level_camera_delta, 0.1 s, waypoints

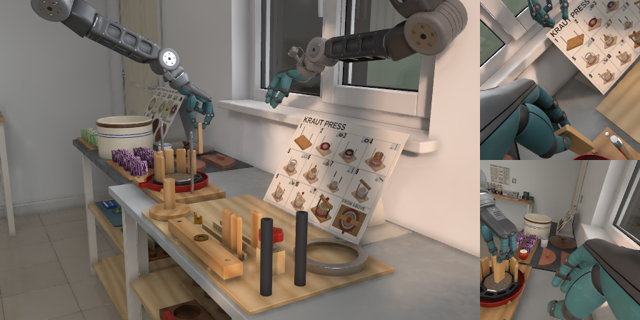R 99 154 1450, -45 89 5, -28 -20 94, 20, tips 15 29 124, 23 64 125, 6 64 126, -10 40 66. L -127 231 1509, 0 100 2, -97 0 -24, 7, tips 15 -35 124, 24 -57 126, 6 -58 125, -10 -43 56. Base. Camera 466, 0 22 97, 100 0 0

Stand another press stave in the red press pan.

R500501500500500500501t500500500i500499500m500500500r500500500 L486506545500495500493t502484495i498509497m500506497r500500500 B500500500
